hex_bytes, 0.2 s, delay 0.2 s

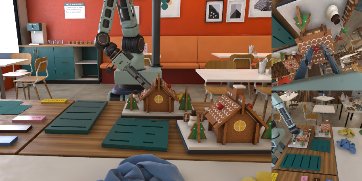R 45 242 1103, 71 70 -5, 7 0 100, 38. Base. Camera 382, 0 24 97, 100 1 0

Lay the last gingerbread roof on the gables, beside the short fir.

79A7F36E68118167C6B8E800800800
